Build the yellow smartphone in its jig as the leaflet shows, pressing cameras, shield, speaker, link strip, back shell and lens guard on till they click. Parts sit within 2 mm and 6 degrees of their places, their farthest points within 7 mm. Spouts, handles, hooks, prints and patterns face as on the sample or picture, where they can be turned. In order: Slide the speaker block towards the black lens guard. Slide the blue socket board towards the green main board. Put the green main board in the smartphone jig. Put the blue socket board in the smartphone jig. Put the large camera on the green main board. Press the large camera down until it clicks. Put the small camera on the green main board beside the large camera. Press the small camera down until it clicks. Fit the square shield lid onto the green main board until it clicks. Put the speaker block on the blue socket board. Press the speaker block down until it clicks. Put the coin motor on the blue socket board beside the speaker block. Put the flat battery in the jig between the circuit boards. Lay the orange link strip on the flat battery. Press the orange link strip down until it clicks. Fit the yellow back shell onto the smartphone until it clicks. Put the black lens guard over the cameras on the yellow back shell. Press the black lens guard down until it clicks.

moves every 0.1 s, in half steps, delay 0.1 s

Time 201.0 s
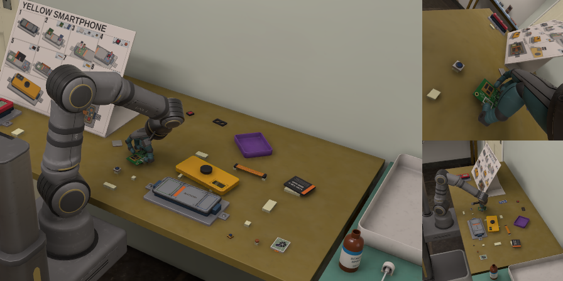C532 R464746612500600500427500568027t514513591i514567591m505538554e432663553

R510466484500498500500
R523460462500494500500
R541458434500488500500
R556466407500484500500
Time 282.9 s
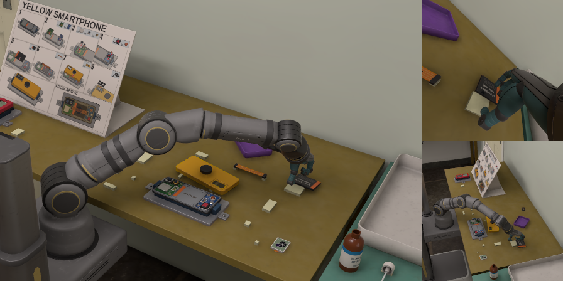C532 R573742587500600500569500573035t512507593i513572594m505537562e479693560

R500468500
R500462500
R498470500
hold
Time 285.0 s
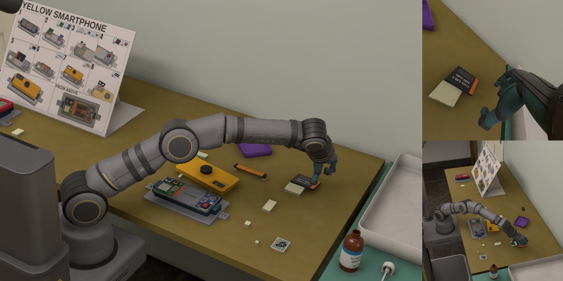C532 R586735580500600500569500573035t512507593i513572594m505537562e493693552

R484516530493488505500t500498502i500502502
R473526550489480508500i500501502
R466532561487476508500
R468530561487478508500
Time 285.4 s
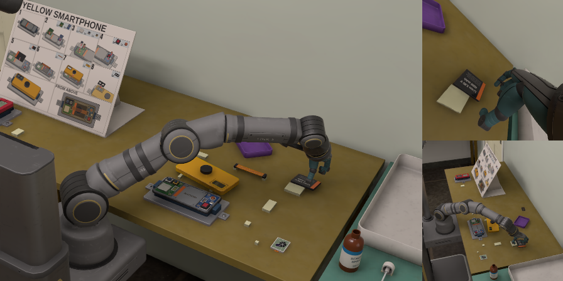C532 R582739587496600494561507579037t512505595i512573596m505537562e493695555

R474526548489482508500
R486514528493488505500
R491506511
hold
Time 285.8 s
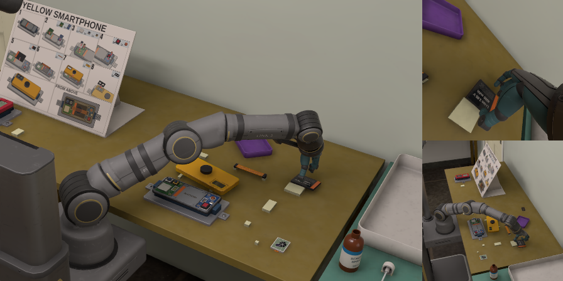C532 R579743593494599488553514584037t512505595i513573596m505537562e494698558

hold
hold
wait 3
R500512502
R501522504
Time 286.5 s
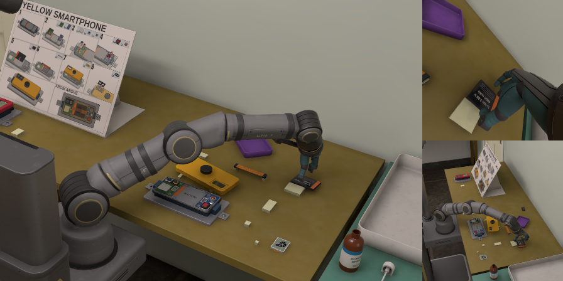C532 R578743593494599488553514584037t512505595i513573596m505537562e494698558

R501526504
R500520502
R500512500
R500506500
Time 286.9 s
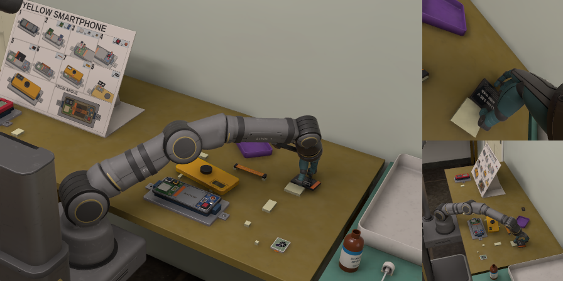C532 R579747593494599488553514584037t512505595i513573596m505537562e494698559

R500502500
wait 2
R498502500t500504496i500495496
R498504498t500505496
hold
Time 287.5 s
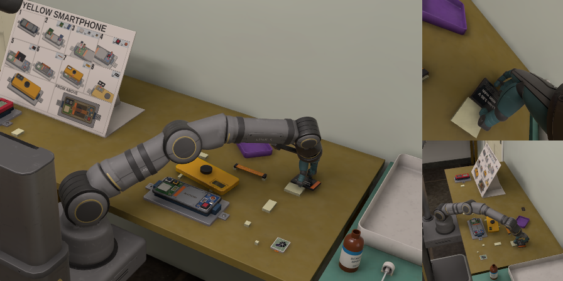C532 R578748593494599488553513584034t512507593i513570594m505537562e493698559

Rt500500502i500500501
Rt501502503i501497502m501500498
Rm501500497
Rt501504499i501495498
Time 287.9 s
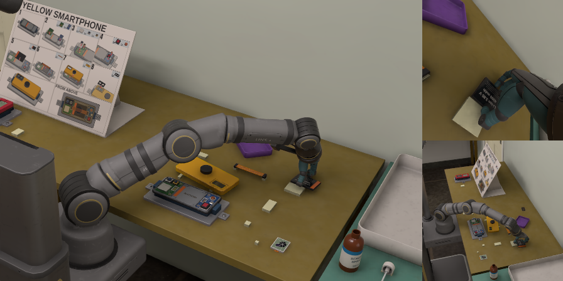C532 R578748593494599488553513584033t513508594i513570594m505537561e493697559

Rt500504498m500500497
R500502500
R500498500m500500497
R500496500
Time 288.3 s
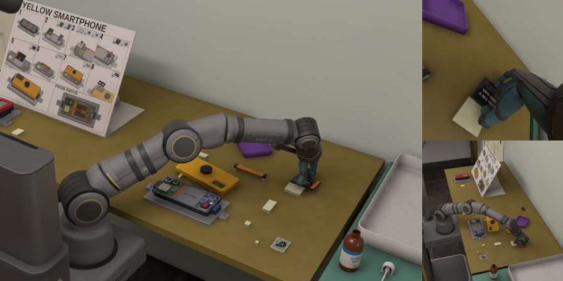C532 R578748593494599488553514584032t513509593i513569592m505537558e493698559

R500494500
R500488500
R498482500500502500500
R494476499500508500500t500505499i500495499m500501498
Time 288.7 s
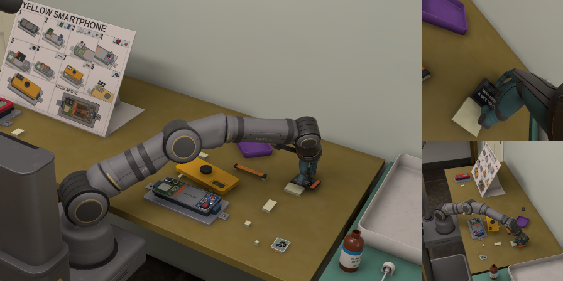C532 R578747593494599488553514584031t513509593i513569592m506537556e493697559

R483470496500518498500m500500498
R466468491499538494500m500500498
R449468483499556492500m500500498
R436472477499572490500
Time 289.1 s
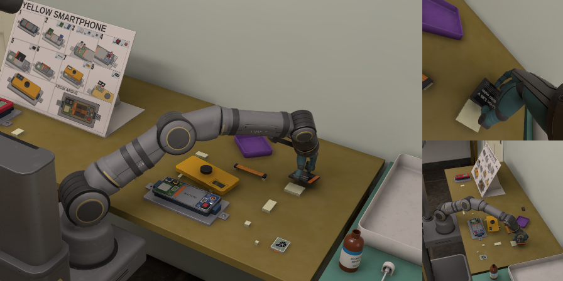C532 R575742592494599489566513574032t513509592i513569592m506537554e483685561

R430476475499578490500
R428482474499582490500
R428486474499582492500
R428490476499584492500e407474531
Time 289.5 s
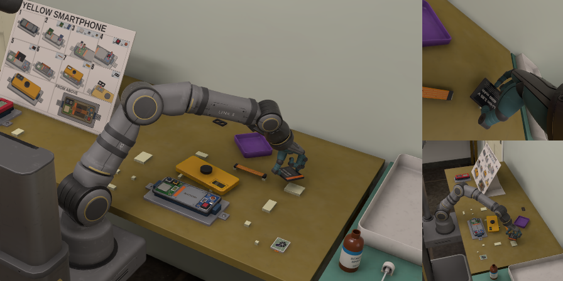C532 R562738588495599491594507534032t513509592i513569592m506537553e464672564

R428492476497584492500e414488538
R428492476497584492500e421498541
R428492476497584494500e429508544
R428492476497584494500
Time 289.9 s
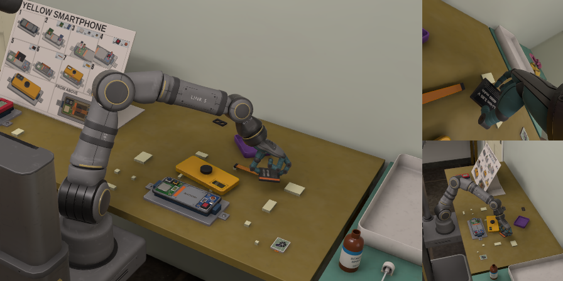C532 R549736583496600494598503482032t513509592i513569592m506537553e449670570

R430494475497584494500
R430496475497584494500
R428496476497584494500
R428498476497584494500
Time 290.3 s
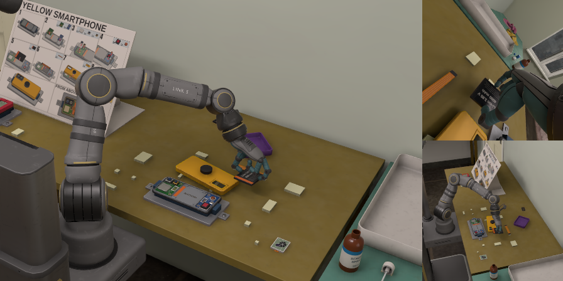C532 R536736578497600496576500435032t513509592i513569592m506537553e439675578

R428498476499584496500
R428500476499584496500
R428502476500584498500
R428502476500584498500
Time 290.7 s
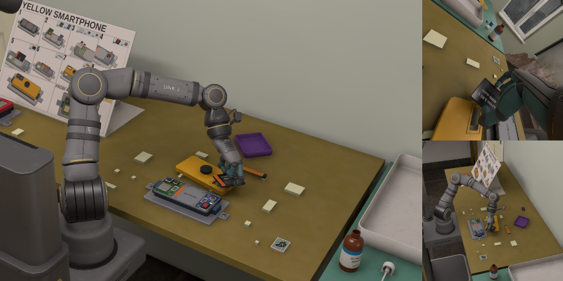C532 R522736574499600498533498406032t513509592i513569592m506537553e435679584

R428504476500584498500
R428506476500584498500
R428508478502582500500
R437510481502574500500
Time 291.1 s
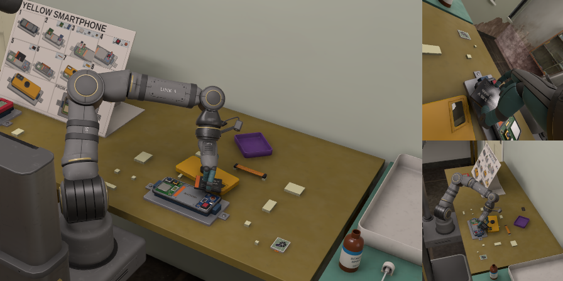C532 R509737569500600499481499402032t513509592i513569592m506537553e434683587

R449512485502560502500
R470510490500536502500
hold
R498500500
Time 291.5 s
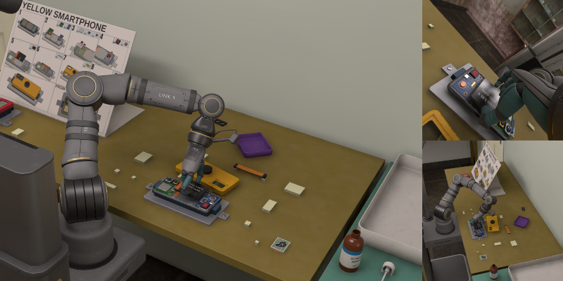C532 R501739566500600500450500413032t513509592i513569592m506537553e434684588

hold
hold
hold
R502500500500502500500
hold
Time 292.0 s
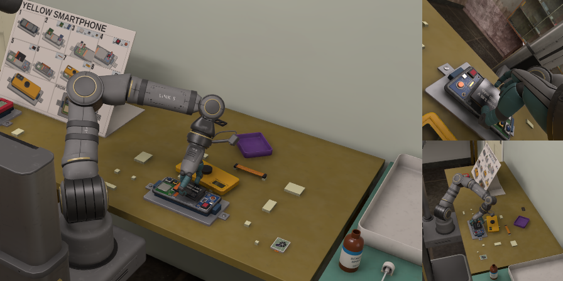C532 R501739567500600500450500414032t513509592i513569592m506537553e434684588

hold
hold
R500506500495496493500
R498512500492494485500
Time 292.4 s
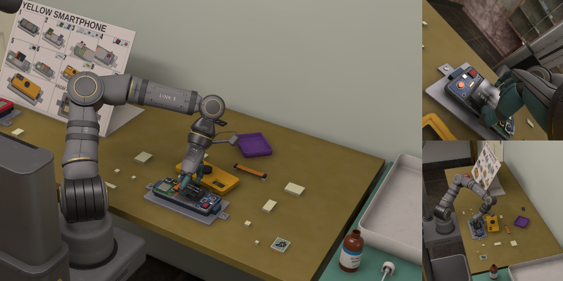C532 R501739566501600500449500414032t513509592i513569592m506537553e433685589

R498512500492494485500
R500510500
R502506500
R502506500
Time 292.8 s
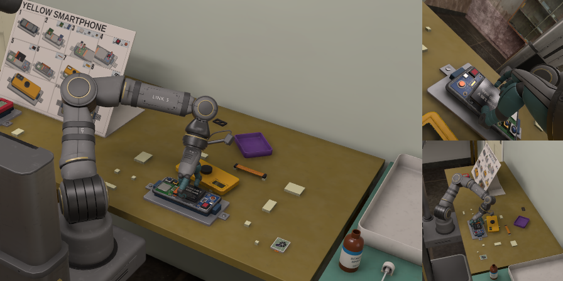C532 R501741566508600496452500412032t513509592i513569592m506537553e430686590

R500504498
R500504498
hold
hold
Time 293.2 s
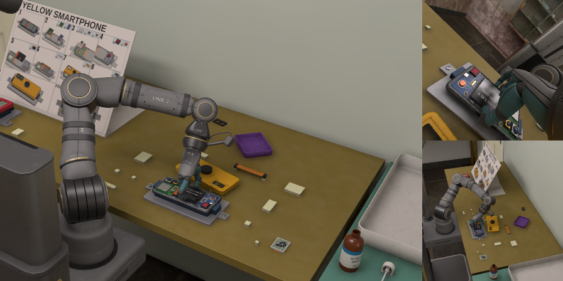C532 R500742566508600496452500412032t513509592i513569592m506537553e430686590

hold
R502498500t500503500i501497500
R502496500t500501500i500499500
Rt500499501i500501501
R500498500t502498502i500502502
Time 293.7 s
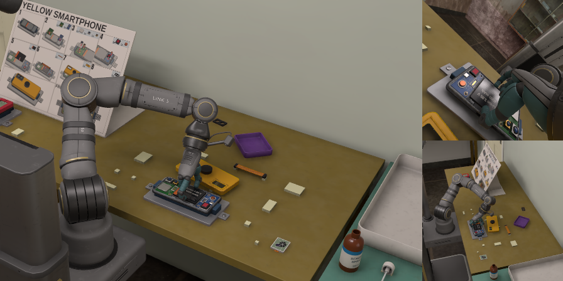C532 R501742566508600496452500412032t513509593i513569593m506537553e430686590

Rt500496503i500504504m500500501
Rm500499505
Rm500500505
R502498502500498500500i500501500m500500505
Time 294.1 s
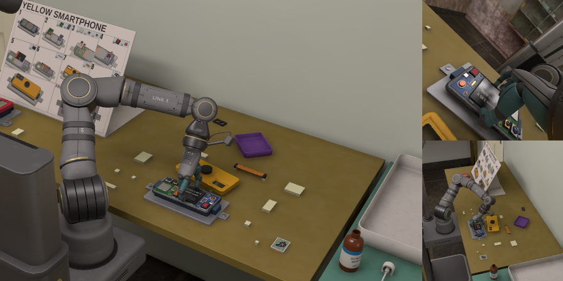C532 R500742566508600496452500413037t513505595i513573596m506537557e429686590

R509488505500486502500i500501500m500500504
R517478510498470502500
R531478518498446502500m500500502
R544484524496428503500m500500502
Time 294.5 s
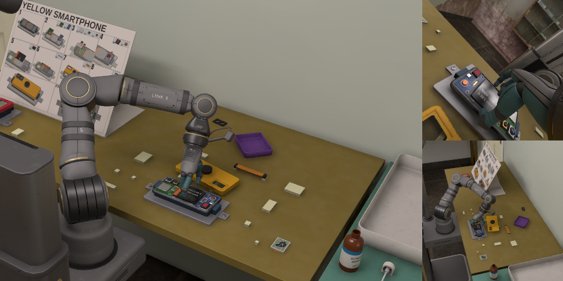C532 R503739568507600497467499406038t513505596i513574596m506537561e428685588

R551492529497416505500
R551496529497414505500
R551498529496412503500
R551498529496412503500
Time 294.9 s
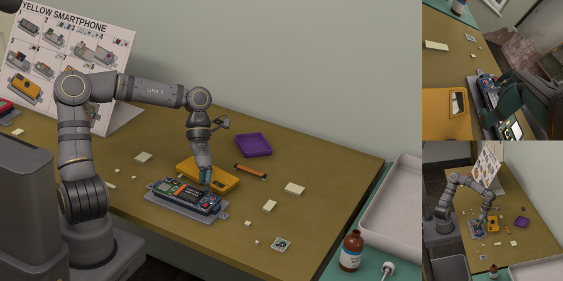C532 R512738573505600498520497402038t513505596i513574596m506537562e425681584

R551496531496412503500
R551498529496414503500
R551498529498414502500
R551498529498414500500
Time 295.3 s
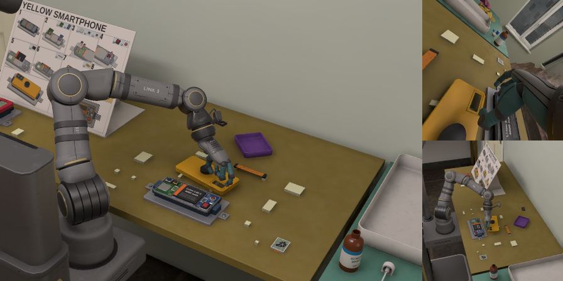C532 R521737579504600498569496428038t513505596i513574596m506537562e425675576

R552498529500412500500
R551500529500412500500
R552502529500412502500
R550504527498414502500
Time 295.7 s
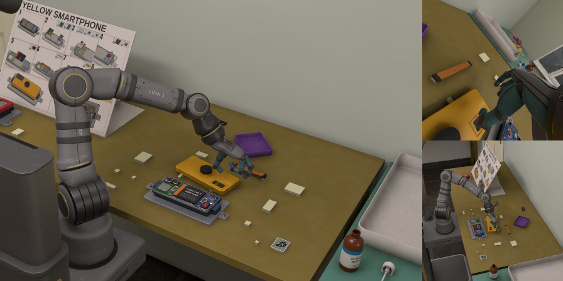C532 R530737584503600500597497476038t513505596i513574596m506537562e432667563

R546504526498422502500
R541502523500432500500
R537500521502438500500
R537500521502438500500
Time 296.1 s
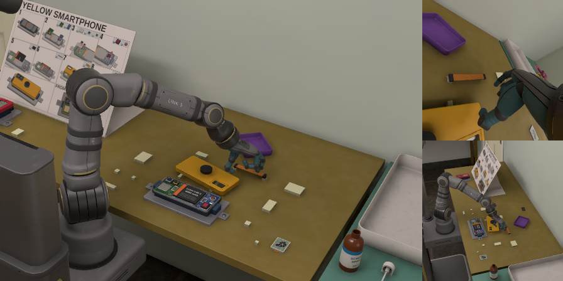C532 R538738589502600500598498521038t513505596i513574596m506537562e445663551

R539502521500436500500
R543506522500430502500
R546510526500422502500
R546514528502420502500
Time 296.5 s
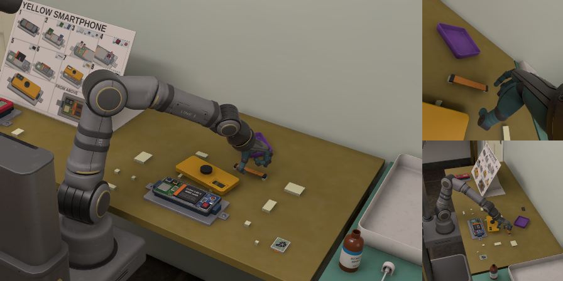C532 R545739593501600500580499560038t513505596i513574596m506537562e454666555

R540518527504428499500
R529518520504448499500
R516512510504472499500
hold
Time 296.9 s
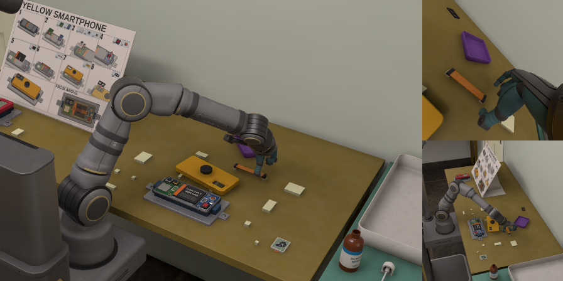C532 R551742597501600502554497584038t513505596i513574596m506537562e466671559

hold
hold
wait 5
R498512502496500503500t500504496i500495495
R498524502494500503500t501511495i501489495
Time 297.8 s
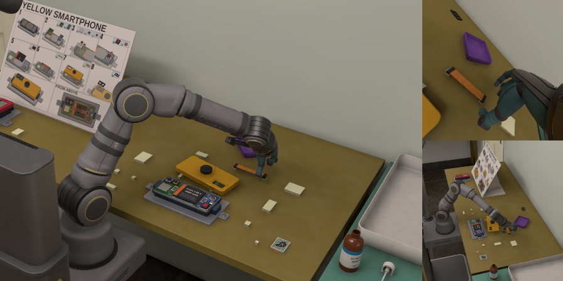C532 R551742597501600503553497585037t513505595i513573596m506537562e466672559

R498528502t501511495i501489496
R500524500t501511498i501490499
R500516500t500504499i500495500
Ri500497500
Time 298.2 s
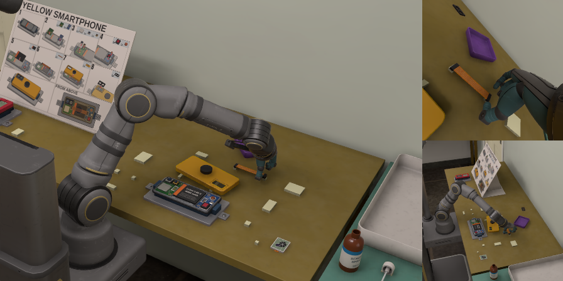C532 R551746597500600500553500585018t514518591i514560591m506537562e467673560

hold
Rt500501500i500499500
R502500500t500499500i500499500
Rt500502500i500496499m500500499
Rt501500500i500499500m499500500
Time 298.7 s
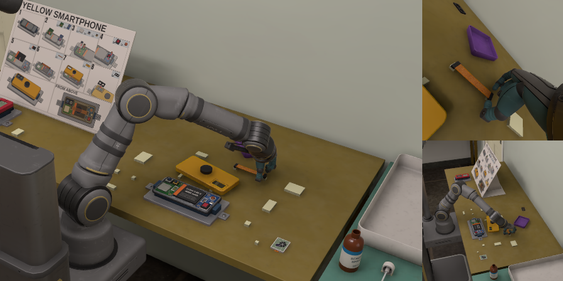C532 R551747597500600500553500585017t513518590i514558592m506537562e467673560

R500500500t500503499i500498499
Rt501504500i501496500m500500501
Rt501504500
Rt500504501i500496501
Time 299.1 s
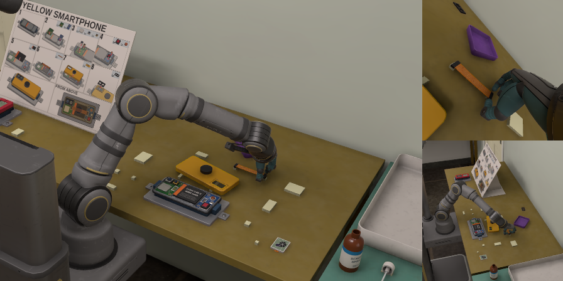C532 R551747597500600500553500585010t514522590i515554591m505536562e467673560

Rt500503500i500496500
Rt500503500i500495500
Rt500503500i500495500
Ri500497500
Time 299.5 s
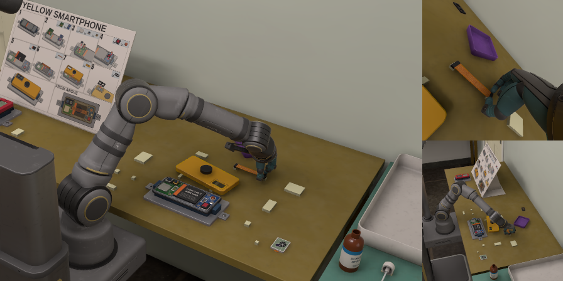C532 R551747597500600500553500585005t514525591i515550592m505536562e467673560

Rt500501499i500498499m500500499
Rt501503498i501497498m500500498
Rm500500497
Rt501505498i501495498m500500497
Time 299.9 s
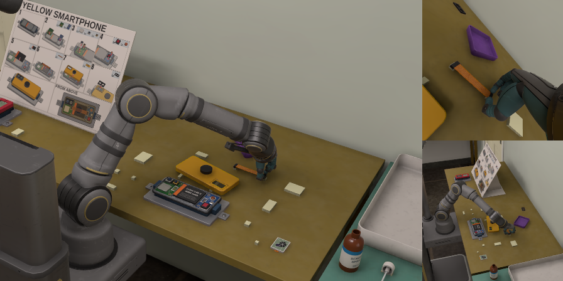C532 R551747597500600500553500585005t515525590i515549592m505537561e467673560

Rm500500497
Rt500506498i501494497m500500497
hold
Rm500500497
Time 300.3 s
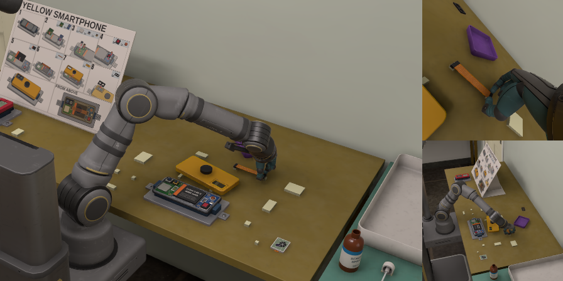C532 R551747597500600500553500585005t515525591i516549592m505537557e467673560

hold
R500500500
R500498500m500500498
R500496500
R500492500
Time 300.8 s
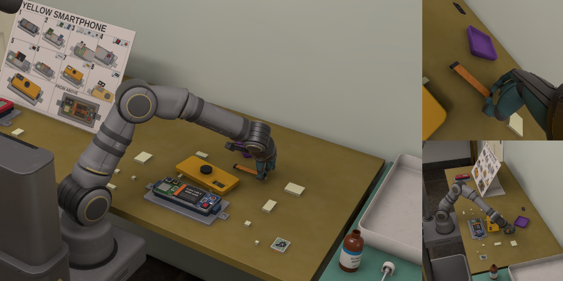C532 R551747597500600500553500585005t514525591i516549592m506537554e467673560

R500488502m500501499
R500482502
R502472500
R500460500
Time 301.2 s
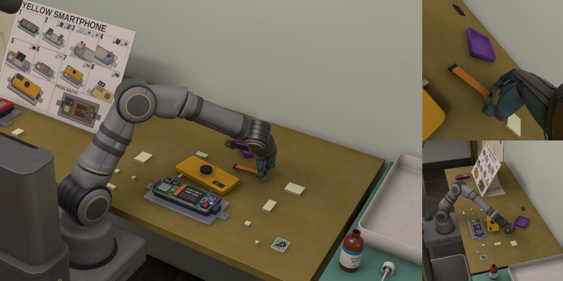C532 R551745597500600500553500585006t514525591i516549592m505538553e466672560

R496438499500506500500
R490424497500514500500
R474436489498538500500
R457460484498562502500
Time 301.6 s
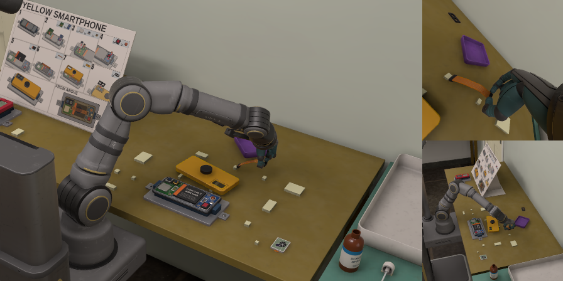C532 R550733596500600500558500581006t514525591i516549592m505538553e461668557

R449478479498576500500
R447486479500578500500
R449492481500576500500
R451494483500574500500
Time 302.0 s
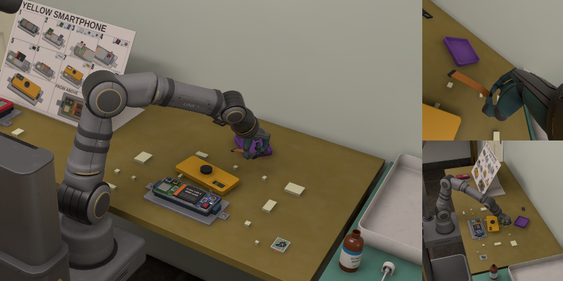C532 R540729592500600500588501547006t514525591i516549592m505538553e447663547

R453496480500576500500
R451494479500580500500
R448494477500582498500
R446494477498584498500
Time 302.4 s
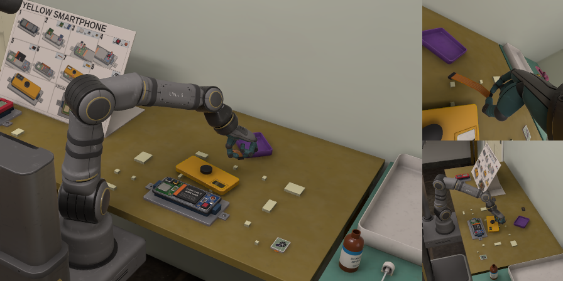C532 R531729589499600501600501501006t514525591i516549592m505538553e444662539

R446496475498586500500
R446498477498586500500
R446498477498586500500
R444500477498584502500
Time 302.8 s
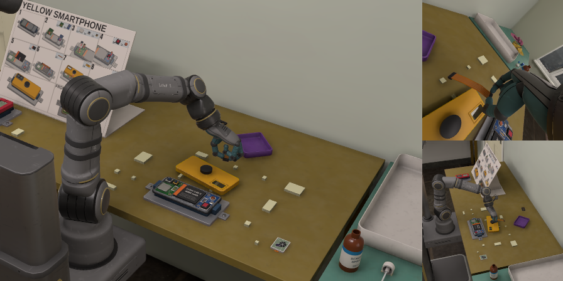C532 R521728584501600501587500450006t514525591i516549592m505538553e444662541

R444500475498584502500
R442500478498584502500
R442502478498586502500
R442502478500586502500
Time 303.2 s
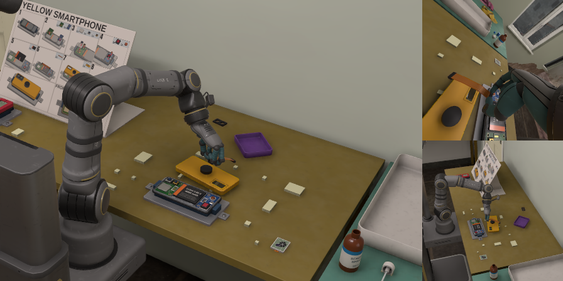C532 R511728580501600500550500413006t514525591i516549592m505538553e444663545

R444504477500586502500
R444504477500584502500
R444506477499584504500
R444508477501584504500
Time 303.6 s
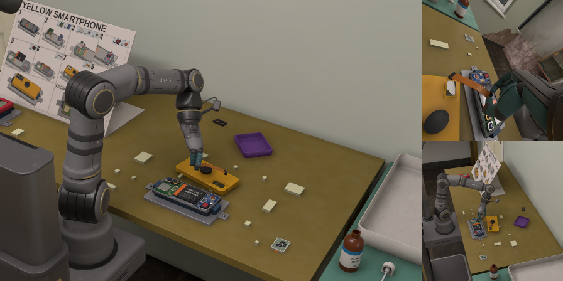C532 R500728576501600500499500400006t514525591i516549592m505538553e445663547

R447512479500580502500t502506497
R455516482500568502500
R468514488498548502500
R485510494
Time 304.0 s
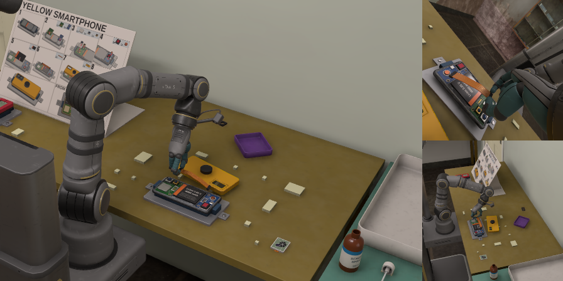C532 R491730572500600500454500411006t515525591i516549592m505538553e445663546

hold
hold
R502500500500500500500
hold
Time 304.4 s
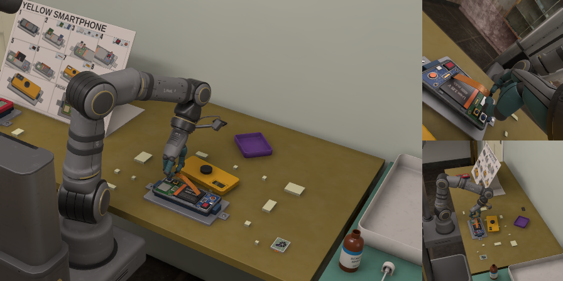C532 R490731572500600499448500415006t515525591i516549592m505538553e445663546

hold
hold
hold
hold
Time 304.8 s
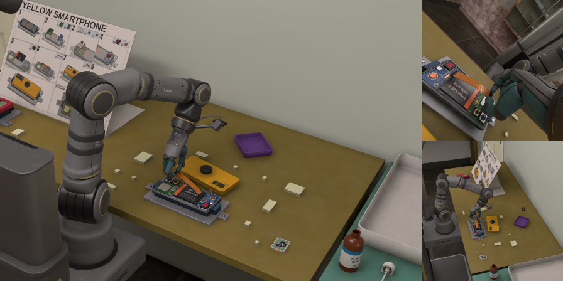C532 R490731571500600500448500415006t515525591i516549592m505538553e445663546

R502512500500496500500
R502524500500494500500
R502534500500494500500
R500532500
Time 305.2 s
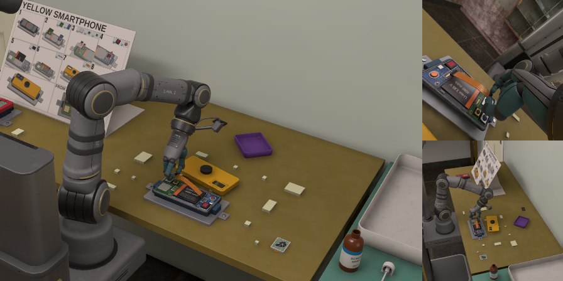C532 R490734571500600499450500413006t515525591i516549592m505538553e445663547

R500530500
R500526502
R502520502
R502516500
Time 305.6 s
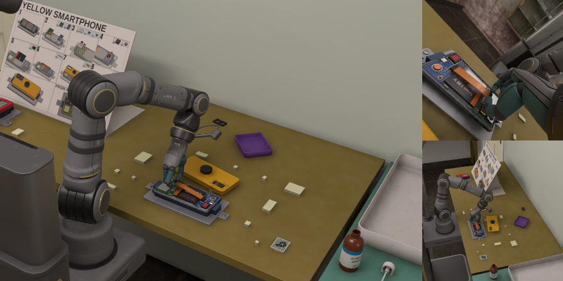C532 R490740571500600500451500413006t515525591i516549592m505538553e446663549

R502512500
R500510500
hold
hold
